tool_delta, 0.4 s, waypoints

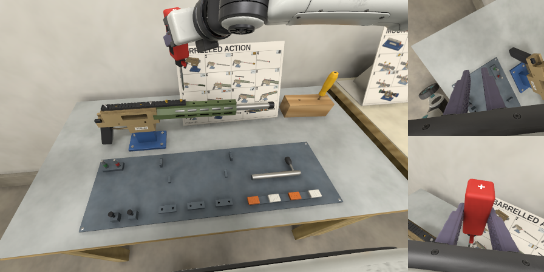R -67 181 468, -46 47 75, 85 -1 52, 42. L -426 280 163, -3 95 31, 25 -29 92, 22. Base. Head -6 51. Camera 1345, 0 78 63, 100 0 0

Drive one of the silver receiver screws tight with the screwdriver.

R540359526517501492490 L500500500500500500500
